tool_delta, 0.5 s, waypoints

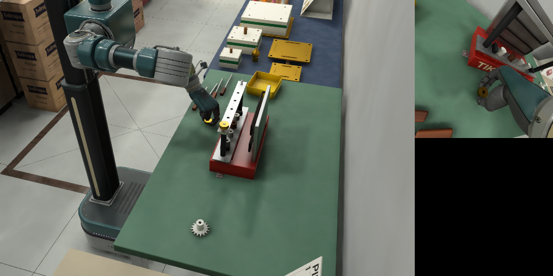R 9 903 1172, -1 100 1, 81 1 -59, 21, tips 15 28 124, 25 62 125, 6 66 125, -10 43 56, -22 42 50. Base. Camera 918, 0 65 76, 100 -1 0

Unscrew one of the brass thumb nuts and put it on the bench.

R500500500500500500504t500498500i500502500m500502500r500500500l501499501 B500500500
